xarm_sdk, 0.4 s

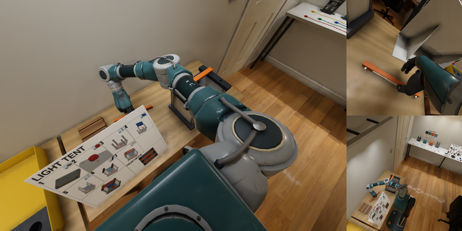R 529 -53 69, -1 1 -100, -98 19 1, 40, tips 15 19 125, 23 74 125, 6 74 125, -10 40 66, -22 39 60. Base. Head -37 62. Camera 106 -41 660, 37 -28 -89, -60 -80 0
arm.set_servo_cartesian([528.6, -53.4, 68.6, 179.4, 0.3, -100.7])
arm.set_gripper_position(359)
arm.move_thumb(15.4, 18.6, 124.9)
arm.move_index(23.5, 74.1, 125.3)
arm.move_middle(6.3, 74.1, 125.3)
arm.move_ring(-9.9, 40.2, 65.9)
arm.move_little(-21.6, 39.1, 59.9)
base.move(0.0, 0.0, 0.0)
head.move(-37.2, 62.4)

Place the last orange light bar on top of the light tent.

arm.set_servo_cartesian([529.2, -53.2, 60.2, 179.8, 0.2, -100.7])
arm.set_gripper_position(364)
arm.move_thumb(15.4, 18.7, 124.9)
arm.move_middle(6.3, 73.6, 125.1)
arm.move_ring(-9.9, 40.3, 65.1)
arm.move_little(-21.4, 39.1, 60.0)
